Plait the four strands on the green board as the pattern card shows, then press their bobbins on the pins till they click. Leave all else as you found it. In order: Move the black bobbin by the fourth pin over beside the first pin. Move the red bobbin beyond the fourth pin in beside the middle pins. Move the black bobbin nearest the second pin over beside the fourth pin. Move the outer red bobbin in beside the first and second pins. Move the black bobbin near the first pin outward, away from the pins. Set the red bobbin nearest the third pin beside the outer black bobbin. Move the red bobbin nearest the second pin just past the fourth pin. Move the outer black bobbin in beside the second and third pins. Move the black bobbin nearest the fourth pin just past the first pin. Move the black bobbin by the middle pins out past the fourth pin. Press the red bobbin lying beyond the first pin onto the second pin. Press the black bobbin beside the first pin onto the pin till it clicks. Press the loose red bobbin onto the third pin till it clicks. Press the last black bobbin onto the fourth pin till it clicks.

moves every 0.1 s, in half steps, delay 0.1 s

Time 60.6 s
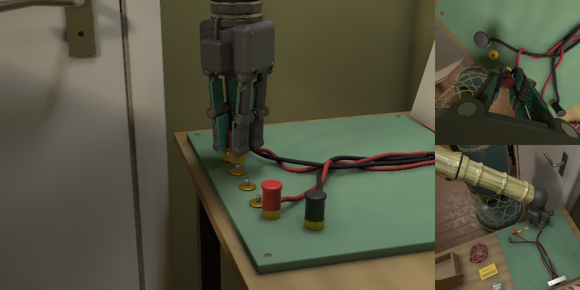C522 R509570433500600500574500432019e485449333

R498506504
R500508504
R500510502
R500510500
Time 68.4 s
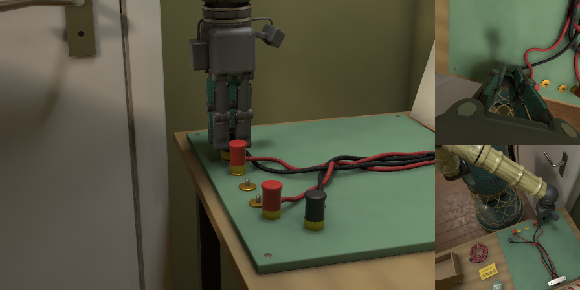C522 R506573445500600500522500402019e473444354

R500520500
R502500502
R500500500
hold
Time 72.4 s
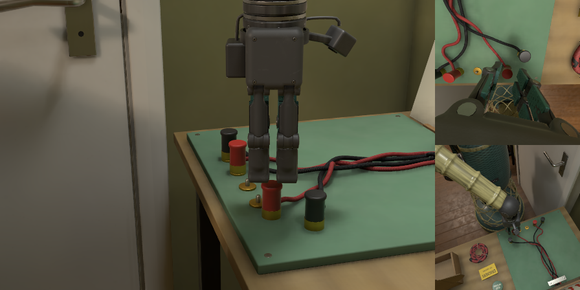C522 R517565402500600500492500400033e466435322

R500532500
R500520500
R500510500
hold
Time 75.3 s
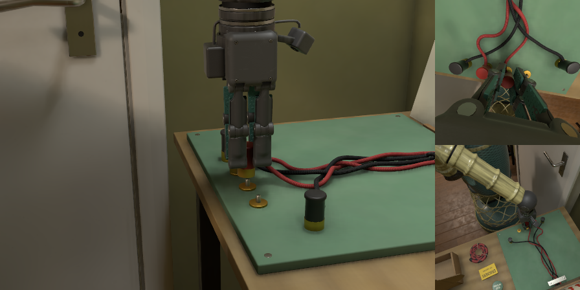C522 R511570421500600500513500401019e471439335

R502508500
R502510500
R500510500
R498510500
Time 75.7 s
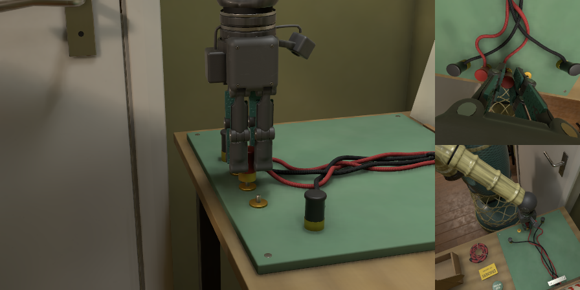C522 R511571422500600500513500401019e471439335

R500510500
R500510500
R500510500
R500512500
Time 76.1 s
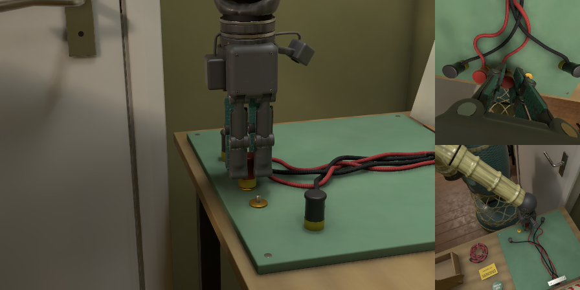C522 R511573421500600500513500401019e472439336

R500518500
R500522500
R500500500
hold
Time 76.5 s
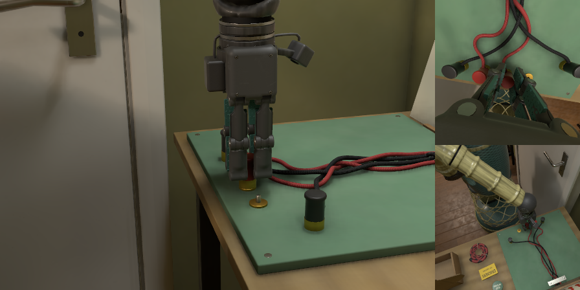C522 R511574421500600501513501401019e472439337

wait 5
R500496500
hold
hold
R500498500
R500500502498500500514
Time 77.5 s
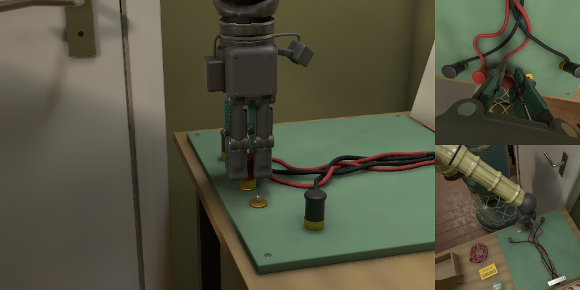C522 R511574421500600501513501401019e471439337

hold
hold
hold
R498498498
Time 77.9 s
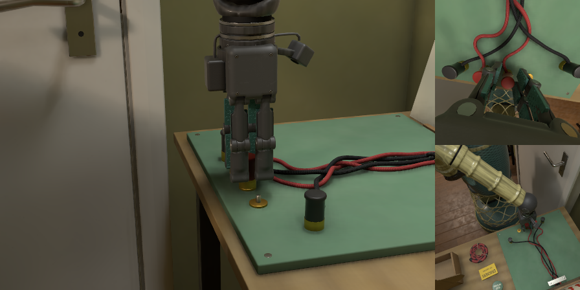C522 R511574422500600500513500401033e471439337

R498478500
R500460500
R502460496500494500500
R506470490500488500500
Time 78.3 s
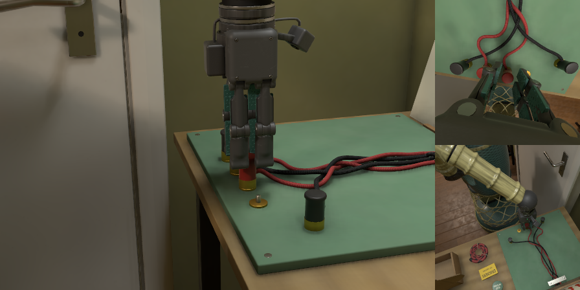C522 R511568421500600500514500401033e469438335

R519480470500486502500e515504454
R533486449500486502500e521508438
R539494437500486500500e521508436
R539498437500486500500e519510440
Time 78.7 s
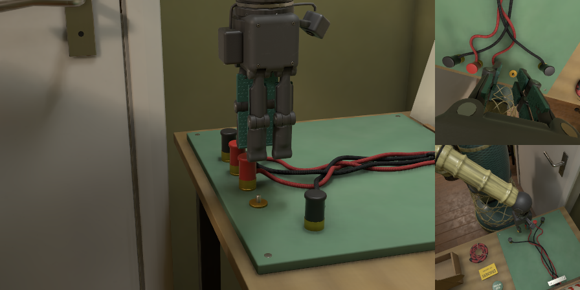C522 R516564413500600500524500403033e472438326

R539500439500486500500e517512442
R539504439498486500500e517514444
R533506445498488500500e515514452
R527506457500488498500e513512462
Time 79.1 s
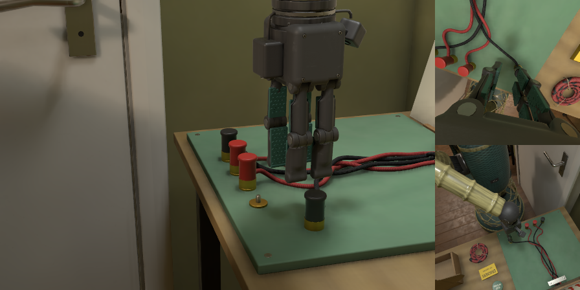C522 R525565400499600500534500406033e476441312

R515502478500492498500
hold
R500500500498500500500
hold
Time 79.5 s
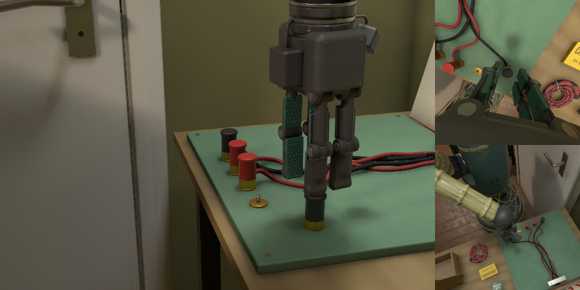C522 R528565395500600500538500408033e477443306

R500502500
R500518502
R500534504
R502538502
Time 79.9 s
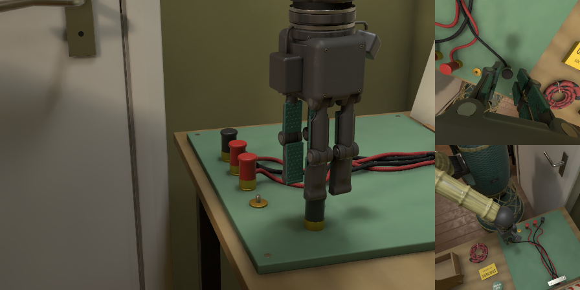C522 R528568395500600500538500408033e478443307

R500532500
R498520500
R500510502
R500504500
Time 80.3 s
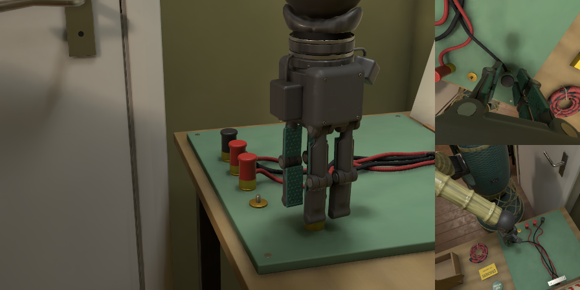C522 R528574396500600500538500408033e481445311

hold
hold
R500500502500500500475
hold
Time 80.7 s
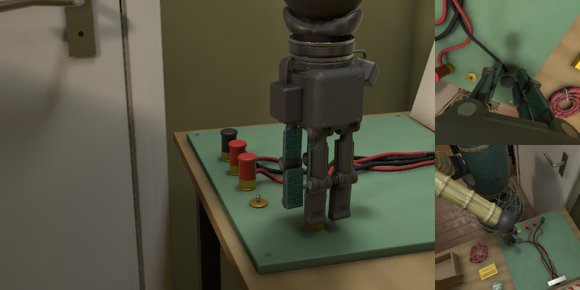C522 R528574396500600500538500408033e481445311

hold
hold
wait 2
R498486500
R498474500e492496486
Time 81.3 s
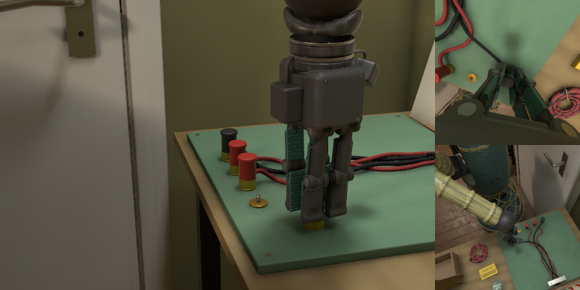C522 R528574396500600500538500408019e481445311

R490468508500504500500e486492494
R482472518500510500500e480486508
R471480531500512500500e479482524
R461490539500512500500e481484534
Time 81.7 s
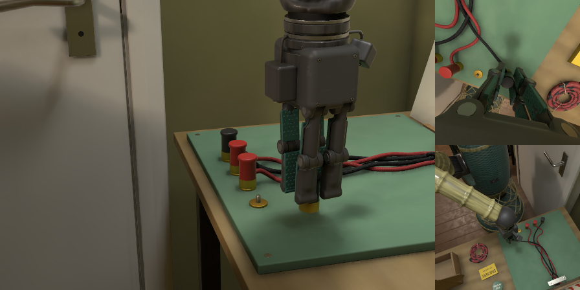C522 R526568397500600500535500406019e478443310

R459500541500510500500
R461506541500510500500
R465510535500512500500
R473512527500512500500
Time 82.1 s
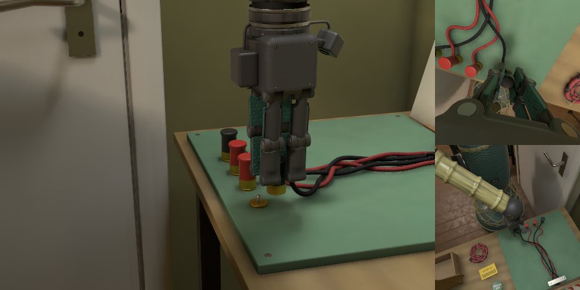C522 R517568406500600500527500404019e473439319

R486508514
R496502504
hold
hold
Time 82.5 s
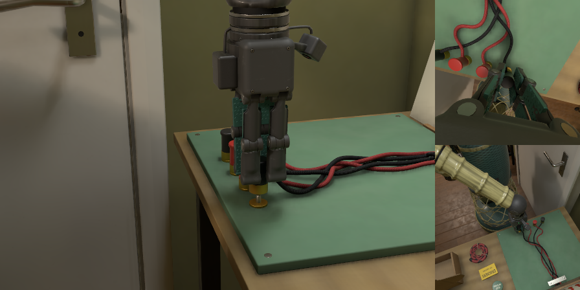C522 R514570410500600499522499402019e471438324

hold
R500504502
R500508502
R500510502
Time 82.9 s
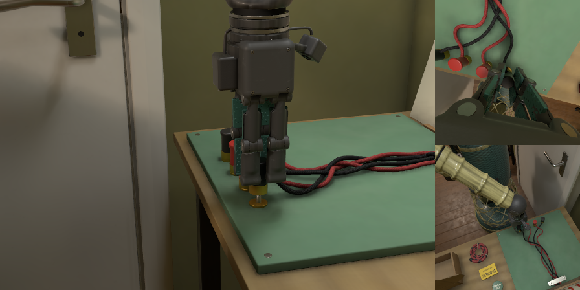C522 R514570410500600500522500402019e472438325

R500510500
R500510500
R498510500
R498510500
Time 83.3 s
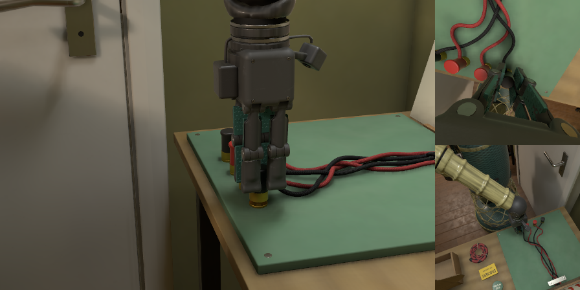C522 R514573410500600500522500402019e472439326

R500510500
R500512500
R500516500
R500520502
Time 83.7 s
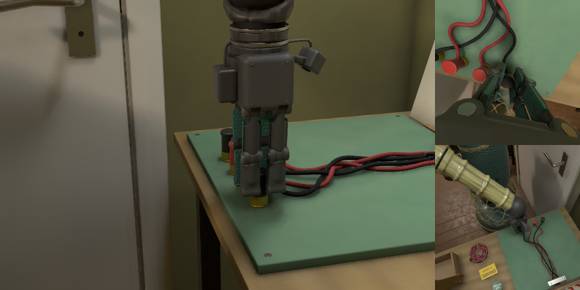C522 R514573410500600500522500402019e473439326

R500524502e514510506
R502500502e500500498
hold
hold
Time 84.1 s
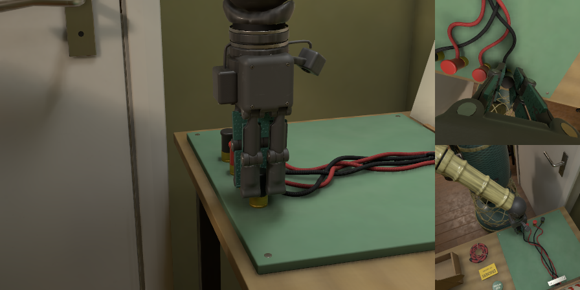C522 R514574410500600500522500402019e473439326

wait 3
R500498502
R500496502500500500500
hold
hold
R500498502
R500500502500500500514
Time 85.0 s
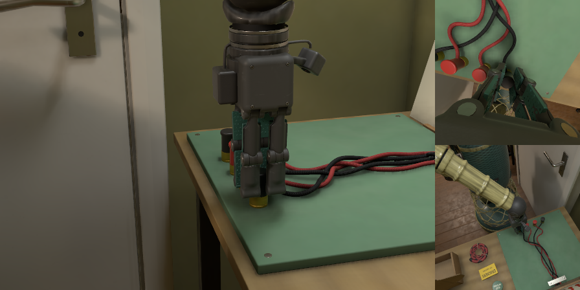C522 R514574410500600500522500402019e473439326

hold
hold
R500502500
R500498500
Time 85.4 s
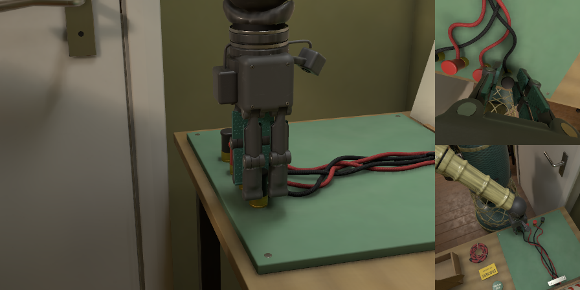C522 R514574410500600500522500402033e473439327

R498480500
R498458500
R492434496
R482424488
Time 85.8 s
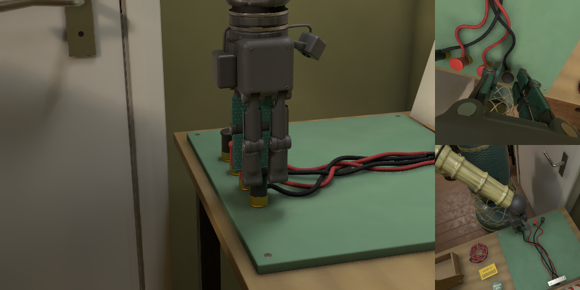C522 R513568410500600500522500402033e471438325

R459434471e457476443
R435454455
R423470448
R421476446500500502500e458490423
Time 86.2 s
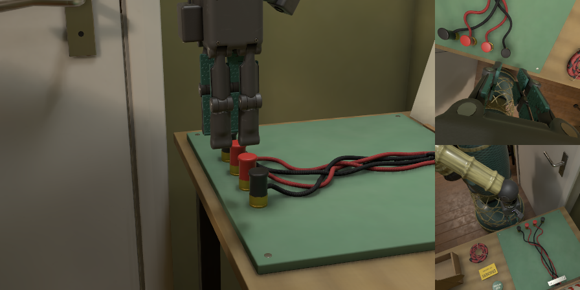C522 R503555402501600500522500402033e460432313

R423480448e496514398
R431482450e520530392
R447486461e526532411
R461490477e527528439
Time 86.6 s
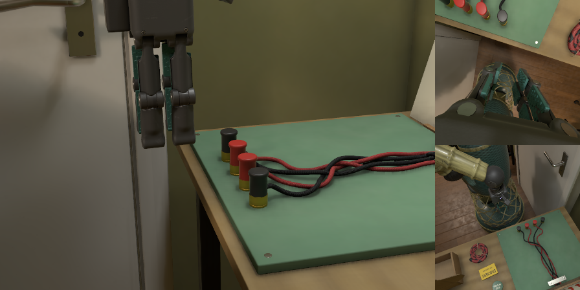C522 R487550391501600501522501402033e456433293

R480496490e517518470
Re508508492
hold
hold
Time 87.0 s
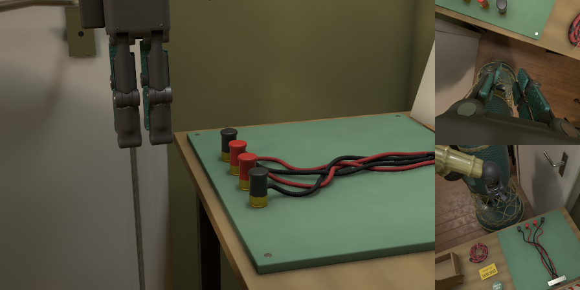C522 R484549389500600500522500402033e459437285

hold
hold
R500500500
hold
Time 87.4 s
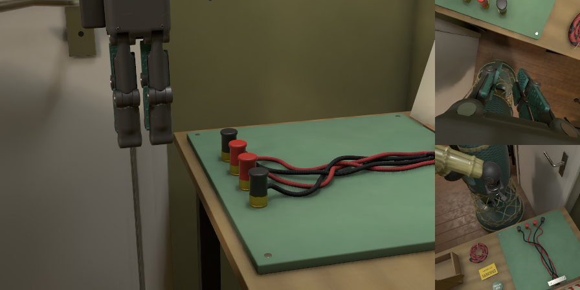C522 R484549389500600500522500402033e459437285

hold
hold
hold
hold
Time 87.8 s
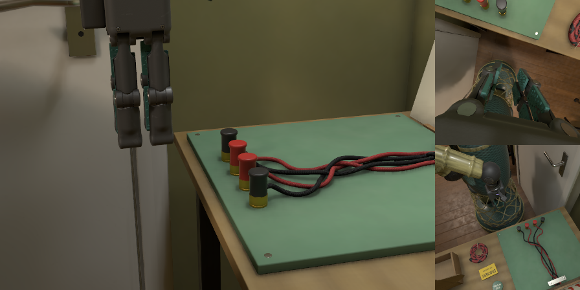C522 R484549389500600500522500402033e459437285

done
